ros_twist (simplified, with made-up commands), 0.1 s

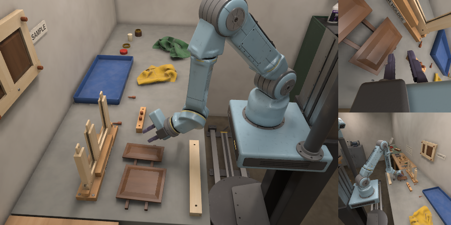R 500 171 73, 76 -6 -65, 54 -50 68, 26. Base. Camera 408 843 745, 3 -77 -63, -100 -6 2

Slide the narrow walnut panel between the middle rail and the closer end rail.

twist: {linear: {x: -0.156, y: 0.064, z: -0.044}, angular: {x: -0.72, y: -0.02, z: 0.61}}
gripper: {position: 0.026}
cmd_vel: {linear: {x: 0.000, y: 0.000}, angular: {z: 0.00}}
